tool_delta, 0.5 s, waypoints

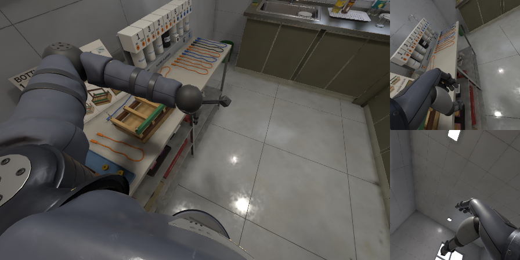R 136 -264 270, 23 2 97, -4 -100 3, 96, tips 15 -12 123, 21 106 124, 4 106 125, -13 107 122, -28 104 102. L 3 471 392, 1 100 -1, -1 -1 -100, 32, tips 15 -23 124, 20 -70 126, 4 -70 126, -13 -71 121, -27 -73 109. Base. Head 25 55. Camera 643, 0 82 57, 100 0 0

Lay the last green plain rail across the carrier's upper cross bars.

R502501499500500500500i500500500r500500500 L498501500500500500501t500500500i500500500m500500500r500501500l500500499 B501500608 E501499
